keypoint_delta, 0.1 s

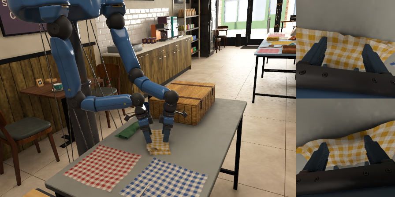R -42 620 1086, 19 98 0, 0 0 100, 78. L 46 621 1087, -19 98 -1, -1 -1 -100, 77. Base. Camera 1451, -3 34 94, 100 7 0

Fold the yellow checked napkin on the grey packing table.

R500508500499501500501501500 L499508500500500499500501499 B500500500
